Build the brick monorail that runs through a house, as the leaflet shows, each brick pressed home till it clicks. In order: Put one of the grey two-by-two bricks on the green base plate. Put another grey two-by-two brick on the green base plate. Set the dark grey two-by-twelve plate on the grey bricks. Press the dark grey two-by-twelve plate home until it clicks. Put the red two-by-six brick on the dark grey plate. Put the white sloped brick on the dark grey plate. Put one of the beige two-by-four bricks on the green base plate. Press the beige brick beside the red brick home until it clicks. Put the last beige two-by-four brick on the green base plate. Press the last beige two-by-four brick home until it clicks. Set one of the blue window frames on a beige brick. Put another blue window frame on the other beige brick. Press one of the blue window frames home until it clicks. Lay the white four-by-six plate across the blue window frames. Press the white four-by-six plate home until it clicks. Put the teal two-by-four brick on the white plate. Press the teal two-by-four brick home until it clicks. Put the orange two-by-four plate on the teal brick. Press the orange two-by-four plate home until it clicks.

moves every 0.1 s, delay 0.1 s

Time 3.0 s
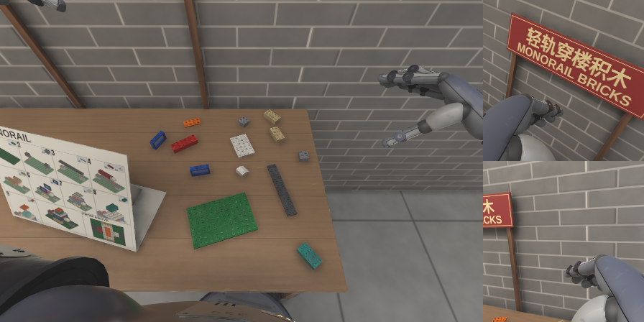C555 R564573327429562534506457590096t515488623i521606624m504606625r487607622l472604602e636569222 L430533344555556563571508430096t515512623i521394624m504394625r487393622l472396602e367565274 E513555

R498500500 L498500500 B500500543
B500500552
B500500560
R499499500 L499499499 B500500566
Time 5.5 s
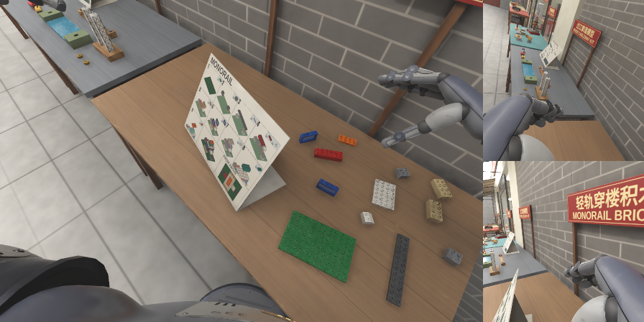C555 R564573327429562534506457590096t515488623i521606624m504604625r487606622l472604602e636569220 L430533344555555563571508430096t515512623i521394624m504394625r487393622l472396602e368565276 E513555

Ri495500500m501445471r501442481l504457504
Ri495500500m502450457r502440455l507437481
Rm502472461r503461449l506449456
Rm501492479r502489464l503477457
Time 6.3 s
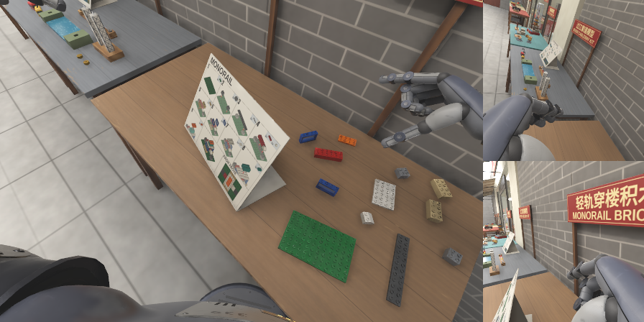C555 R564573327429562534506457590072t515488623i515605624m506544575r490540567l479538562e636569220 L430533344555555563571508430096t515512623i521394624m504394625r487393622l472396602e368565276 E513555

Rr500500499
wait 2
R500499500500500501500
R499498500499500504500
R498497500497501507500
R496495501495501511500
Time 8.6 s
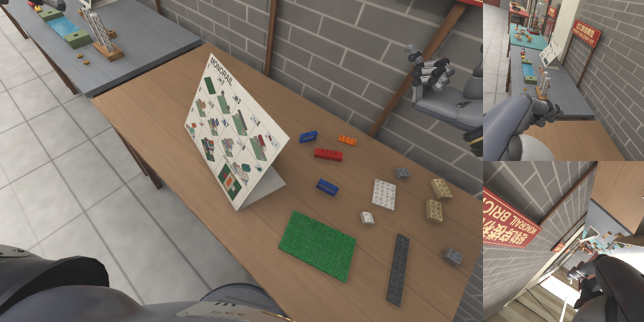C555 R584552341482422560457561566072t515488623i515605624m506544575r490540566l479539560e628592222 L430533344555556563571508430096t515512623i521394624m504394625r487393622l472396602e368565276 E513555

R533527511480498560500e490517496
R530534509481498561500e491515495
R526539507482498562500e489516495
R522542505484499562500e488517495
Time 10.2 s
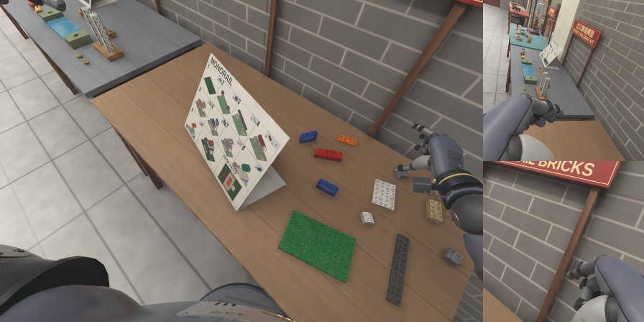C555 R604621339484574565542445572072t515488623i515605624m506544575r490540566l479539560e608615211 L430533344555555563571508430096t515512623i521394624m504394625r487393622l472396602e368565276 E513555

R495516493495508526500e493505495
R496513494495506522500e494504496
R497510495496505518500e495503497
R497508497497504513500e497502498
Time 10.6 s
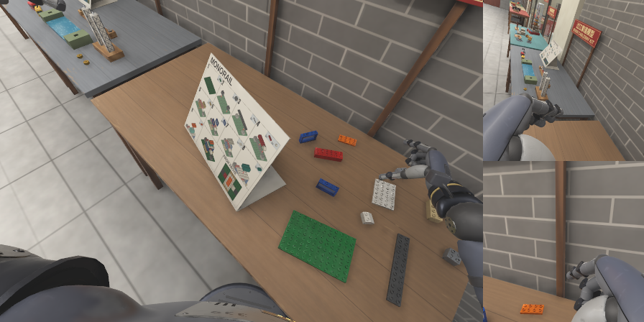C555 R601627336464568563566471569072t515488623i515605624m506544575r490540566l479539560e605617209 L430533344555555563571508430096t515512623i521394624m504394625r487393622l472396602e368565276 E513555

R498506498498503509500e498501498
R499503498499502505500
hold
hold
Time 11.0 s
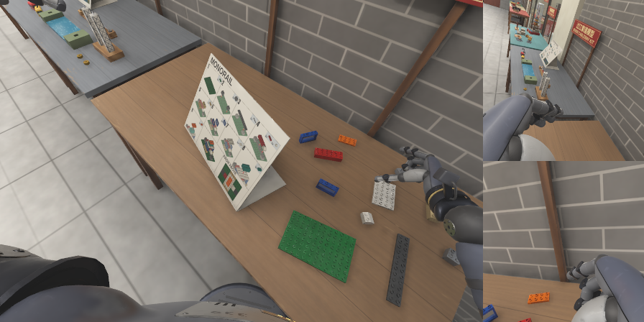C555 R600630335458565563572481567072t515488623i515605624m506544575r490540566l479539560e604617209 L430533344555555563571508430096t515512623i521394624m504394625r487393622l472396602e368565276 E513555

hold
R507494503499502500500t500507502i500487502
R515489506497506499500t500512502i500483502
R522489508493510498500t500511501i500485501
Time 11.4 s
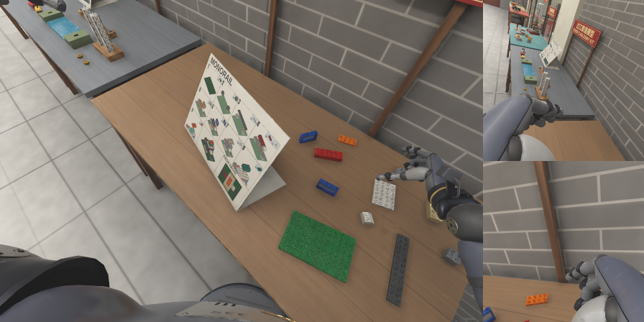C555 R603627337461567564574482564060t515493625i515594626m506544575r490540566l479539560e605618211 L430533344555555563571508430096t515512623i521394624m504394625r487393622l472396602e368565276 E513555

R526493511490512498500t500511500i500489500
R529503512490515499500t500509500i500491500
R528514511491517500500t500510500i500496500
R527522509493518502500t500506500i500501500
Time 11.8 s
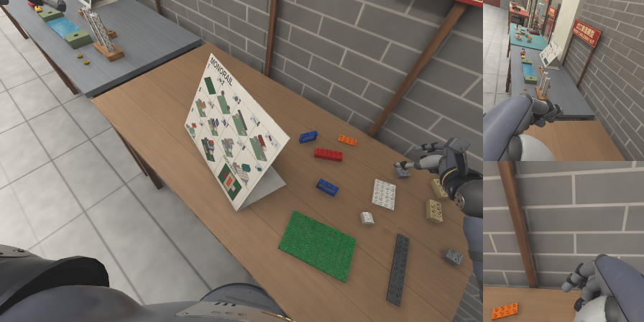C555 R616629341476576560587489549041t515506625i515582626m506544575r490540566l479539560e603620223 L430533344555556563571508430096t515512623i521394624m504394625r487393622l472396602e368565276 E513555

R525527507496518503500t500509500i501490499m500500499r500501499l500501499
R524531506499518503500t500500499i500497500r500501500l500501500e480512515
R523534504500519503500t500502500e478512514
R521537503500518504500t500501500r500500501e476512514
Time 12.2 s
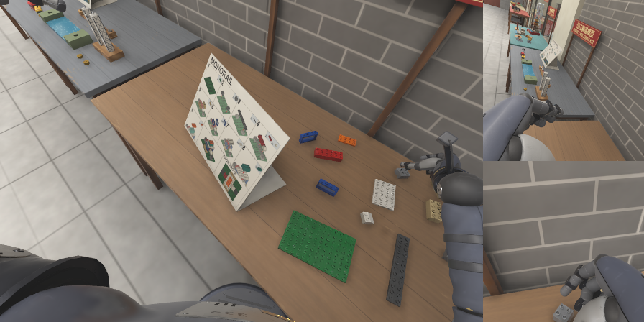C555 R627642344489577563597495523035t515511624i515579626m506544574r490541566l479539560e594626230 L430533344555556563571508430096t515512623i521394624m504394625r487393622l472396602e368565276 E513555

R520537502501517503500m500500501e477510514
R517532501500513502500
R512523500500508501500
R506511500
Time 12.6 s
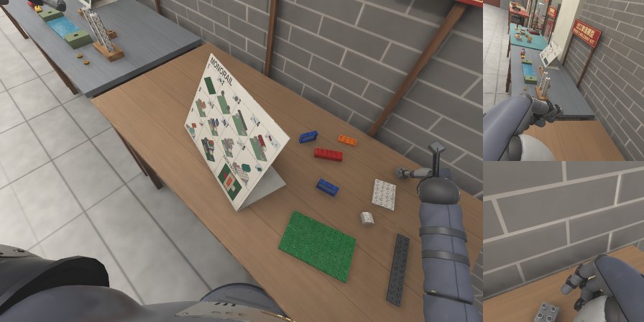C555 R635656345498576564600499504034t515513625i515580626m506544575r490540566l479540560e587629235 L430533344555556563571508430096t515512623i521394624m504394625r487393622l472396602e368565275 E513555

R502503499500501500500
hold
hold
hold
hold
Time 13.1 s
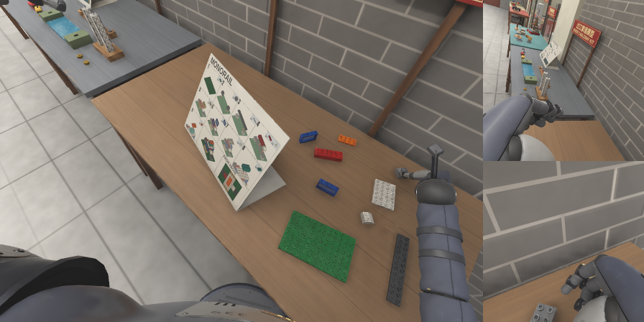C555 R635657345498576564600499503034t515513625i515580626m506544575r490540566l479540560e587629236 L430533344555555563571508430096t515512623i521394624m504394625r487393622l472396602e368565276 E513555

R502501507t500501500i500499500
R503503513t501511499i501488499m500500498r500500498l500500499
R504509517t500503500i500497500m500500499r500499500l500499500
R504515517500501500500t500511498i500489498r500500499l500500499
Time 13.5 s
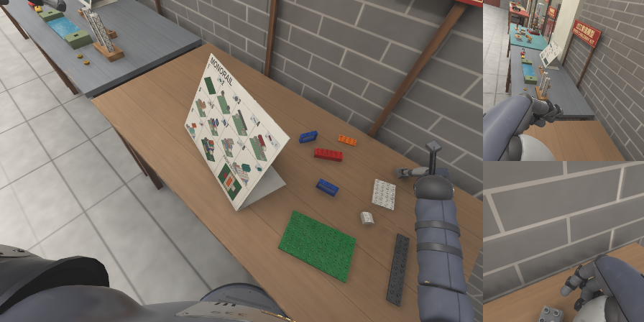C555 R637659349498577564600499504024t516519624i516573625m506544573r490540565l479539559e587628241 L430533344555555563571508430096t515512623i521394624m504394625r487393622l472396602e368565276 E513555

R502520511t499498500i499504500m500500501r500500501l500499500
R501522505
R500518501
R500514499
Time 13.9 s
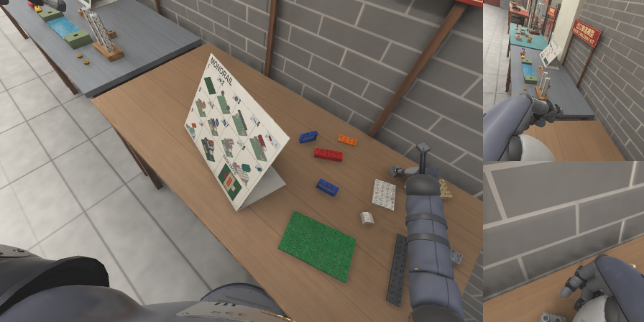C555 R638665353499576565600499503025t518520624i515576625m506544574r490540566l478538559e586628245 L430533344555555563571508430096t515512623i521394624m504394625r487393622l472396602e368565276 E513555

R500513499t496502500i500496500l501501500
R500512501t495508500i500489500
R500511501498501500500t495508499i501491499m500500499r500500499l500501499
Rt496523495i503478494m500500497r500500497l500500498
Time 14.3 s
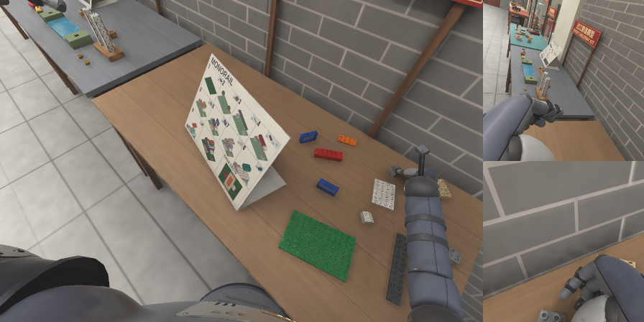C555 R637666353498575566600500503017t522524624i515568625m506543574r490540566l479539559e586628246 L430533344555555563571508430096t515512623i521394624m504394625r487393622l472396602e368565276 E513555

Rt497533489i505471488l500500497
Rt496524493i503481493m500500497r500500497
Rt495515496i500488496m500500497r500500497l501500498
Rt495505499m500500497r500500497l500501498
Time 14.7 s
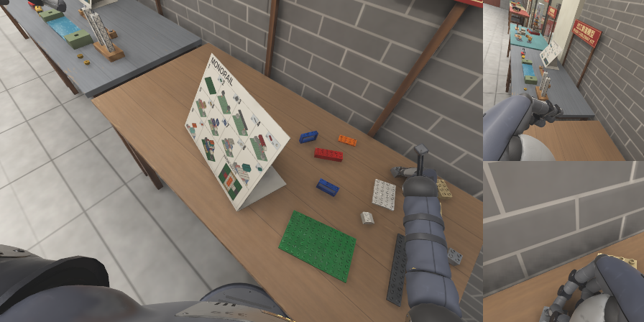C555 R637667353499576565600500503000t523543619i519553621m506544570r490540562l479539556e585628246 L430533344555555563571508430096t515512623i521394624m504394625r487393622l472396602e368565276 E513555

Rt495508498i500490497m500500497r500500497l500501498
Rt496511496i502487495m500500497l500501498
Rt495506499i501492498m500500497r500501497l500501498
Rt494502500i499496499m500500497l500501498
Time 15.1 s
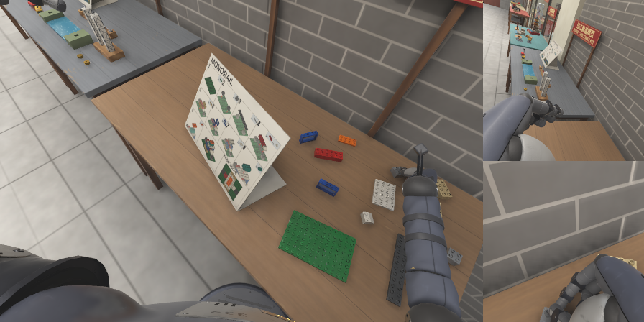C555 R638667353499576565600499502000t522544620i519553622m506544566r490540559l479541554e585628246 L430533344555555563571508430096t515512623i521394624m504394625r487393622l472396602e368565276 E513555

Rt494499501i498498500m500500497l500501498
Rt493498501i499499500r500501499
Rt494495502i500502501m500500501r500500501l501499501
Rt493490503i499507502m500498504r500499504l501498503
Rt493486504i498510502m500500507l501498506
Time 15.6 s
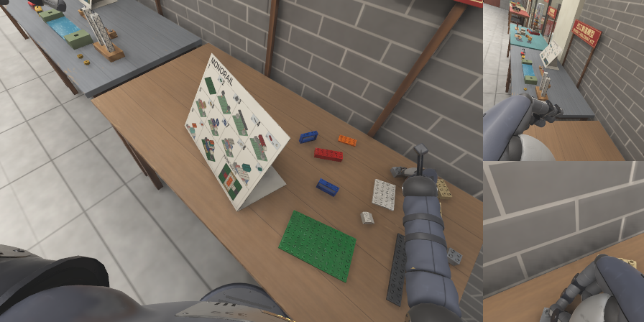C555 R638667353499576565600499502000t522544620i517554623m506544565r491541558l479541552e585628246 L430533344555555563571508430096t515512623i521394624m504394625r487393622l472396602e368565276 E513555

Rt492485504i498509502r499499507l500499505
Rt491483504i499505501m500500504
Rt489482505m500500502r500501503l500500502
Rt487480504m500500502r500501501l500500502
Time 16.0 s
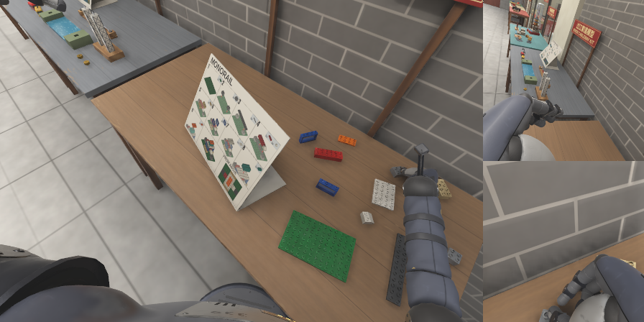C555 R638667353499576565600499502000t522541621i515564625m507543571r490540565l479539558e585628246 L430533344555555563571508430096t515512623i521394624m504394625r487393622l472396602e368565276 E513555

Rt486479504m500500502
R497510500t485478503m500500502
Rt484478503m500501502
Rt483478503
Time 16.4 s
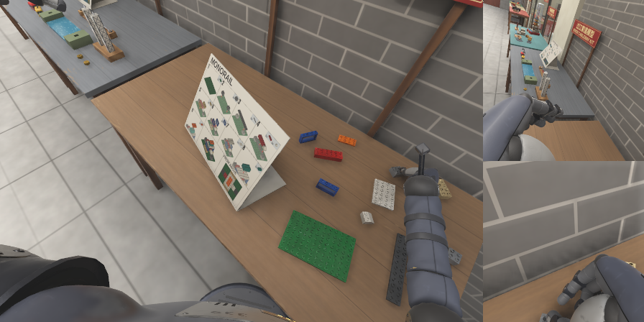C555 R638666354499575566600499502002t520536623i515564625m507543573r490541566l479539560e585628246 L430533344555555563571508430096t515512623i521394624m504394625r487393622l472396602e368565276 E513555

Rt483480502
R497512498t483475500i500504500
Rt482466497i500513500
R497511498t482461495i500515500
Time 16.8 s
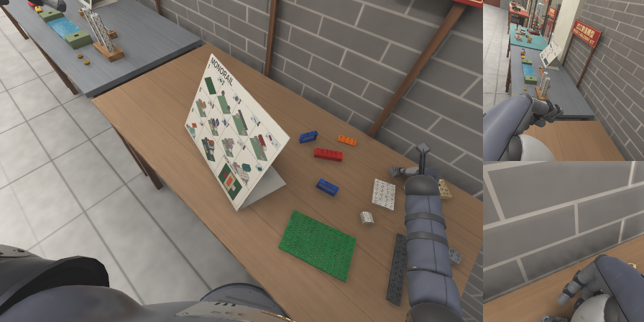C555 R638665354499575566600499502013t518527625i515566625m507544574r490541566l479539560e585628246 L430533344555555563571508430096t515512623i521394624m504394625r487393622l472396602e368565276 E513555

R497503496t482465494i500512500e503500495
R497495493t482476493
R497485489t487492495
R496478484t493502498
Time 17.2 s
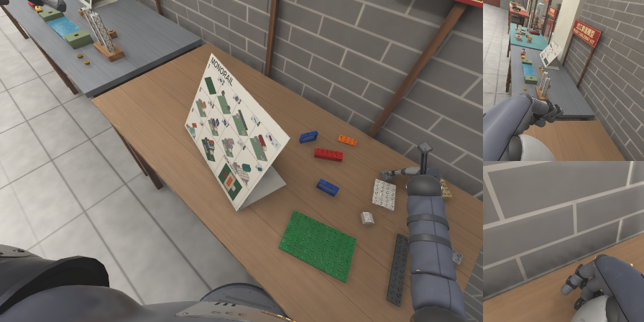C555 R637663351498576564600501502058t502489620i515580625m507544575r490541566l479539560e586628242 L430533344555556563571508430096t515512623i521394624m504394625r487393622l472396602e368565275 E513555

R495481482t508517504
R495489484t513520505
R498496491t513519504
hold
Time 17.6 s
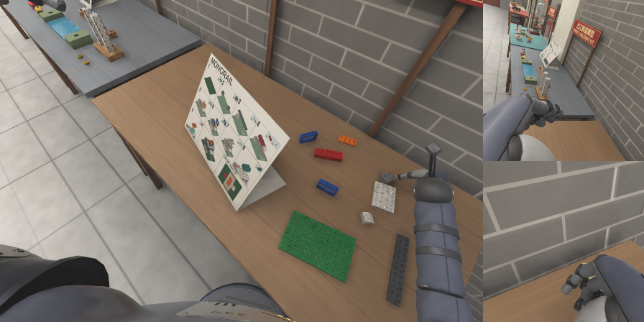C555 R635656344499576564600500502042t509505624i515580625m507544575r490541566l479539560e586629236 L430533344555555563571508430096t515512623i521394624m504394625r487393622l472396602e368565276 E513555

Rt504505501
hold
R500498500t502501500
R502491497499500500500
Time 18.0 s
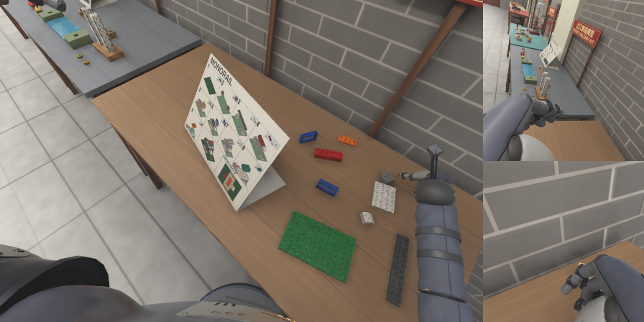C555 R635657344499577564600500502034t514513625i515580625m507544575r490541566l479539560e586629235 L430533344555556563571508430096t515512623i521394624m504394625r487393622l472396602e368565276 E513555

R506483494498500500500
R511473489495497500500e521492494
R514464484491494499500e531486493
R516461478488492499500e535482490
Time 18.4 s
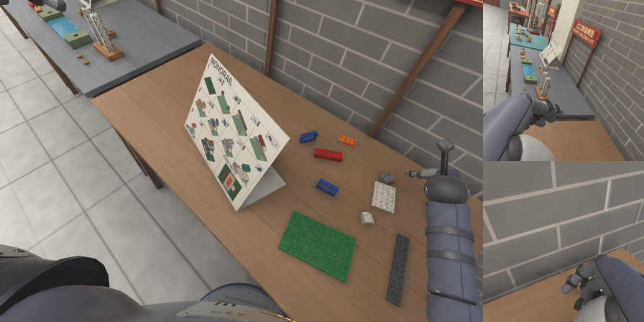C555 R638647340498580560600499505034t515513624i515580625m507544575r490541566l479539560e594625233 L430533344555556563571508430096t515512623i521394624m504394625r487393622l472396602e368565275 E513555

R516463472488489499500e536479484
R516468466491487499500
R515475461495486500500
R513485458500485501500
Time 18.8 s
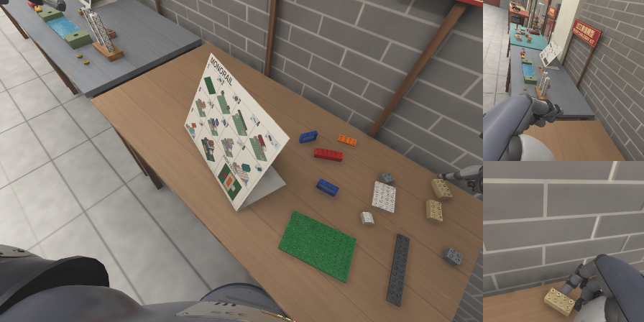C555 R645632326490588546598500522034t515513624i515580625m507544575r490541566l479539560e608617222 L430533344555555563571508430096t515512623i521394624m504394625r487393622l472396602e368565275 E513555

R511493457504484502500
R508502458507485503500
R506510460510486504500
R504519462511487506500
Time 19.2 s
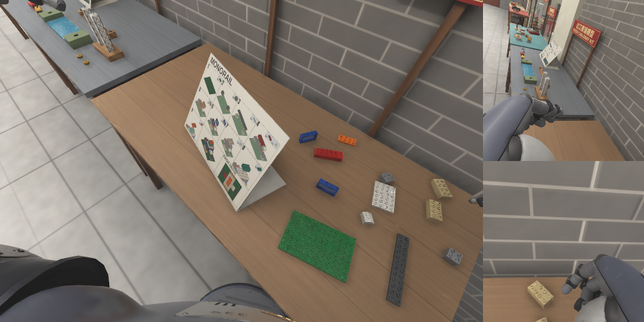C555 R648631308477584548590500544034t515513624i515580625m507544575r490541566l479539560e607612199 L430533344555555563571508430096t515512623i521394624m504394625r487393622l472396602e368565276 E513555

R502525463510487507500
R500530464510488506500
R499534465509490506500
R497536468506491505500
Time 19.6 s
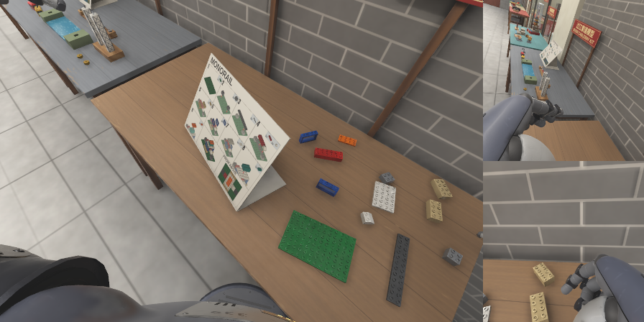C555 R648642292460574555580500559034t515513624i515580625m507544575r490541566l479539560e599611186 L430533344555555563571508430096t515512623i521394624m504394625r487393622l472396602e368565276 E513555

R495535473504492503500
R495528479503495502500
R497519486
R498510493
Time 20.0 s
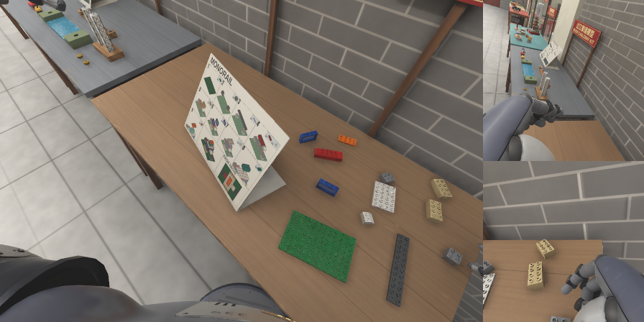C555 R647655281452568555575499566034t515513624i515580625m507544575r490541566l479539560e593614185 L430533344555556563571508430096t515512623i521394624m504394625r487393622l472396602e368565276 E513555

hold
hold
hold
hold
R499501506500498500500t500504500i500496500
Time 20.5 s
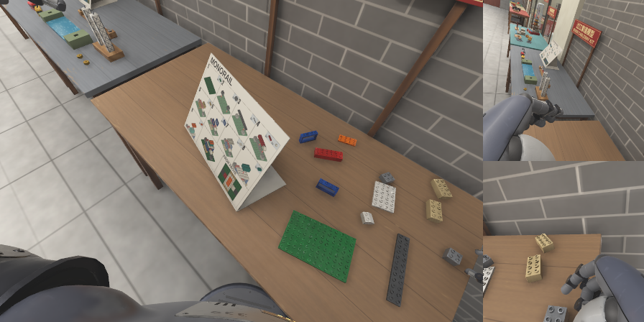C555 R646657279452568555575499567034t515513624i515580625m507544575r490541566l479539560e593615185 L430533344555556563571508430096t515512623i521394624m504394625r487393622l472396602e368565276 E513555

R499504512500497500500t501510499i501490499m500500499l500500499
R499511514500496500500t500503500i500497500m499500500l501500500
R499518512500495500500t501511499i501489499m500500499r500500499l500500499
R499520507500496500500t499497500i499503500m500499500r500499500l501500500
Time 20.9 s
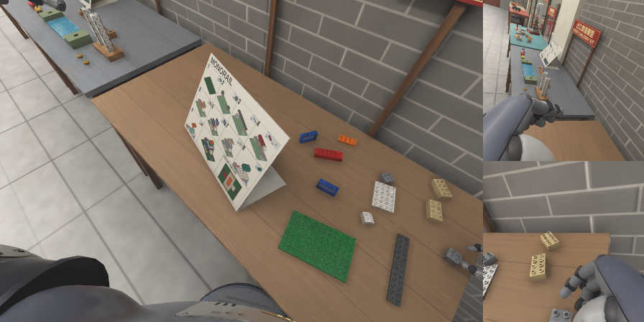C555 R646661285448568552570499571023t516520624i516573625m506544574r490541566l479539559e595617191 L430533344555556563571508430096t515512623i521394624m504394625r487393622l472396602e368565276 E513555

R499520503i499503500
R499516500m500500501r500500501l500500501
R499511500
R500505500
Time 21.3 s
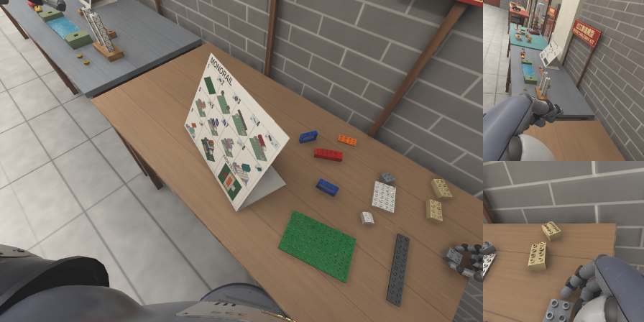C555 R645668286447568551569499572028t515517624i515576625m506543574r490540566l479539560e595619195 L430533344555555563571508430096t515512623i521394624m504394625r487393622l472396602e368565276 E513555

hold
hold
Rt500509500i500492500
R500500500t500504500i500496500
Rt501517497i502484497m500500497r500500498l501500498
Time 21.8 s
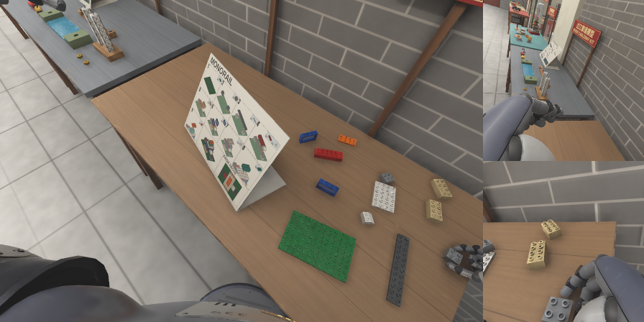C555 R645669285448568551569499572022t515521624i515573625m506544575r490540566l478539560e595619195 L430533344555555563571508430096t515512623i521394624m504394625r487393622l472396602e368565276 E513555

Rt500503500i500495500m500500499r500500499l501500500
Rt500498501i500500501
Rt501511498i501488497m499500500r500500499l500500499
Rt503528491i504473490m500500497r500500497l500500497
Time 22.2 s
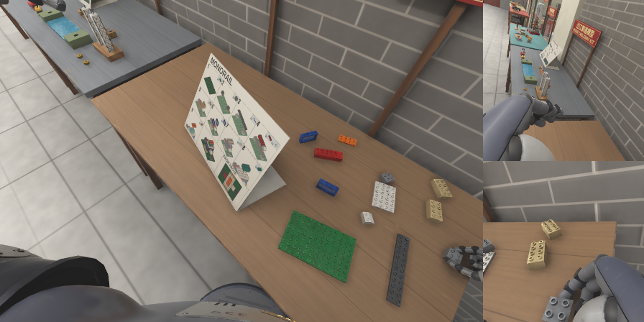C555 R645669285448568551569499572018t515524624i515569626m506543573r490540565l479539560e595619195 L430533344555555563571508430096t515512623i521394624m504394625r487393622l472396602e368565276 E513555

Rt504538483i506464482
Rt504537484i506465483m500500497r500500497l501500497
Rt504538483i507463482m500500497r500500497
Rm500500497l501501498
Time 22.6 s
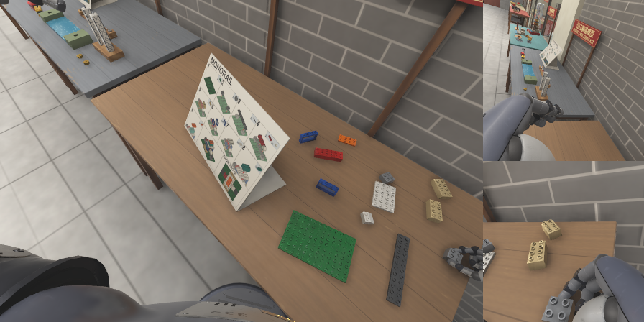C555 R645669285448568551569499572013t515527623i516567625m506544570r490540562l479540556e595619195 L430533344555555563571508430096t515512623i521394624m504394625r487393622l472396602e368565276 E513555

Rm500500497r500500497l500500498
Rt504535486i506466485m500500497l500500498
R500495500t503530489i505470488m500500497r500501497l500500498
R500486500t503527490i505472489m500500497l500501498
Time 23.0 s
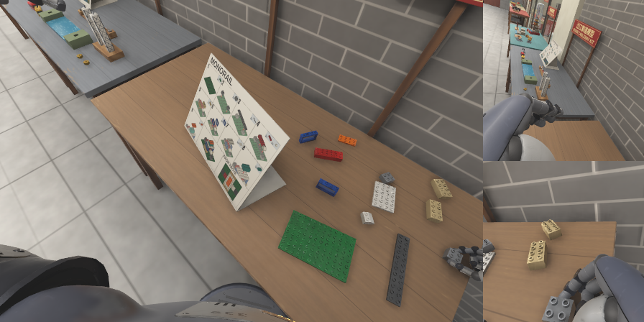C555 R645669285447568551569500572013t515527624i515567625m506544566r490540559l479540553e595619195 L430533344555555563571508430096t515512623i521394624m504394625r487393622l472396602e368565276 E513555

R494477500t502524492i504475491m500501498
R481471500t502523493i503477492m500501498r499501499l500501499
R468474499500499500500m500501499l500501499
R457483500499497500500t503523493r500501499
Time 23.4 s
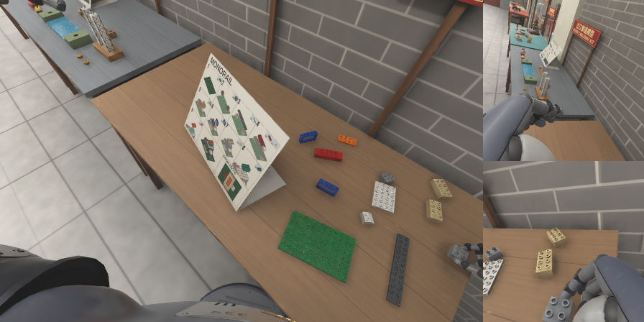C555 R640658286448569551569499572014t515526624i515567625m506545563r490541557l478541552e592616186 L430533344555556563571508430096t515512623i521394624m504394625r487393622l472396602e367565276 E513555

R452492501499496501500t503524492i504476492r500501499
R450498502500496501500t503527491i504474490r500502499
R450500502500496501500t503530489i504470488
R450500502500496501500t504532487i505468486
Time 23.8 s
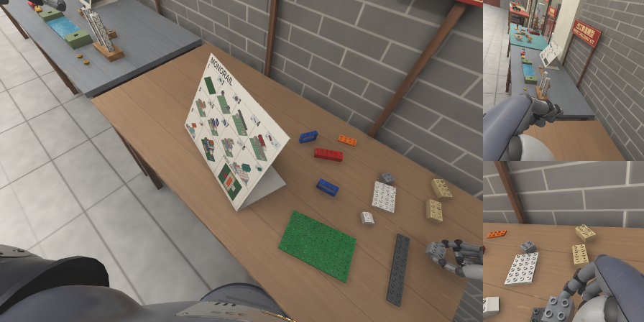C555 R619655286445569547565500576014t515526624i515567625m506545563r490543556l478542551e583615179 L430533344555556563571508430096t515512623i521394624m504394625r487393622l472396602e368565276 E513555

R449500502500495500500
R449500502500494500500t507536485i501465483
R450499501500493501500t508537484i504464482
R451499501500492501500t507535486i505466485
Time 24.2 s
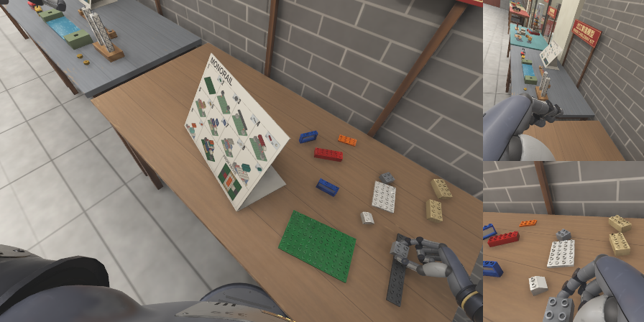C555 R596655287441569542559501581014t514526624i516566625m506545563r490543556l478542551e574615175 L430533344555555563571508430096t515512623i521394624m504394625r487393622l472396602e368565276 E513555

R452502499500492501500t505531488i505471488
R455507498499493501500t503527490i505475490
R466511498500494500500t502524492i503477492
R482516499500497500500
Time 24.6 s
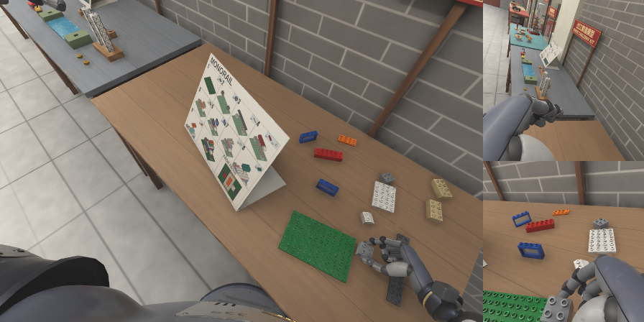C555 R576657286436569535550502587014t516526624i520566625m506545563r490543556l478542551e568615173 L430533344555555563571508430096t515512623i521394624m504394625r487393622l472396602e368565276 E513555

R493515499t504527491i501474490
Rt504525491i503475491
Rt503524492i503477492
hold
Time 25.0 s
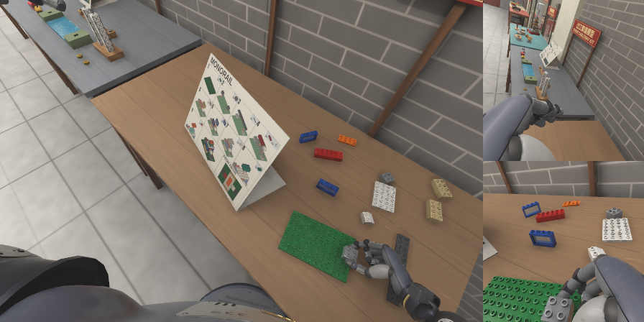C555 R572661286436568534549502587014t516526624i516567625m506545563r490543556l478542551e567616173 L430533344555556563571508430096t515512623i521394624m504394625r487393622l472396602e367565276 E513555

hold
R501501500500499499500
R502503500500499498500
R501506500i503476491
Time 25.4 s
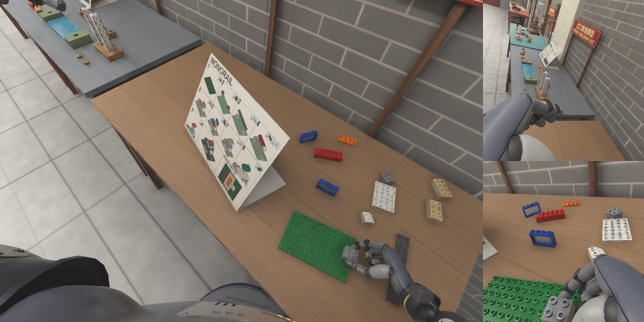C555 R573662286436569534548501588014t517526624i516567625m506545563r490543556l478542551e568616173 L430533344555555563571508430096t515512623i521394624m504394625r487393622l472396602e368565276 E513555

R500507500
R500508500
R500508500
R500506500
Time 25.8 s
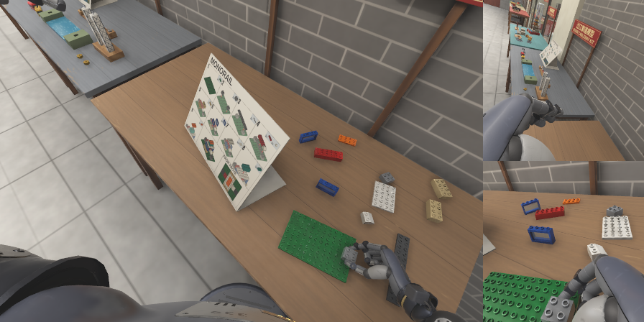C555 R573665286437570534548501588014t517526624i515567625m506545563r490543556l478542551e568616174 L430533344555555563571508430096t515512623i521394624m504394625r487393622l472396602e368565276 E513555

R500503500
R500502500
hold
R501502500t500525492
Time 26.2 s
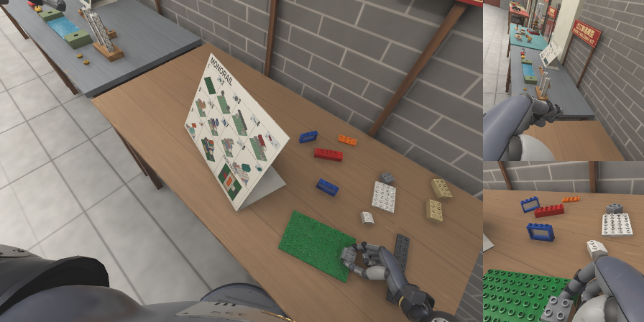C555 R573666286437569534548501588014t517526624i515566625m506545563r490543556l478542551e568617174 L430533344555555563571508430096t515512623i521394624m504394625r487393622l472396602e368565276 E513555

hold
R500502500
hold
hold
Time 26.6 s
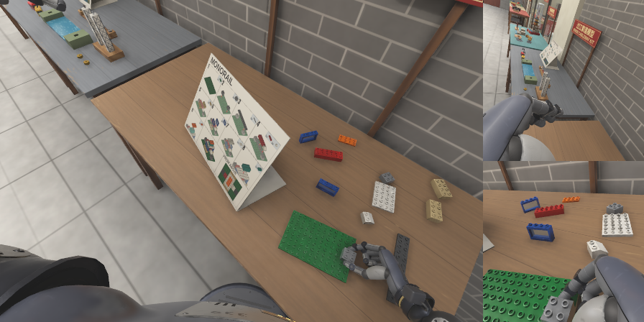C555 R573666286437569534548501588015t516526624i515566625m506545563r490543556l478542551e568617174 L430533344555555563571508430096t515512623i521394624m504394625r487393622l472396602e368565276 E513555

R500503499t501531488i505472489
Rt503538483i507465484
R500504500t503539482i507464482
R500506500t503540482i505462481
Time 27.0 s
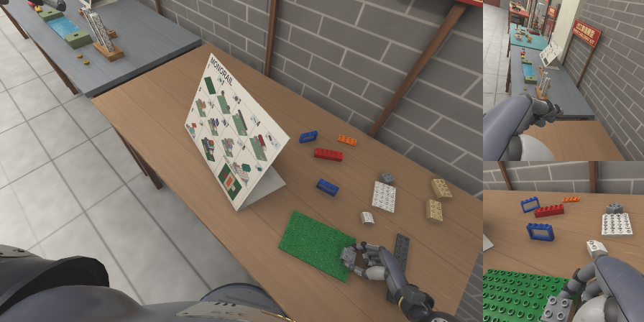C555 R573666286437569534548501588014t516527624i516566625m506545563r490543556l478542551e568617174 L430533344555555563571508430096t515512623i521394624m504394625r487393622l472396602e368565276 E513555

R501508499
R501511499
R501511499
R501511499t504540482e495503503
